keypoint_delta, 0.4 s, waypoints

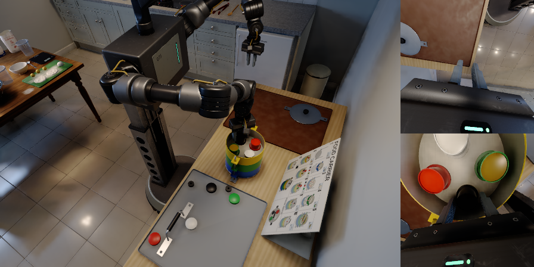R 136 855 726, 0 100 0, -96 0 -28, 55. L 234 721 1150, 0 100 0, -83 0 55, 22. Base. Camera 1013, -5 75 66, 100 7 0

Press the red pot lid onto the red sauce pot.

R484449484499501501500501498 L500500500 B500500500
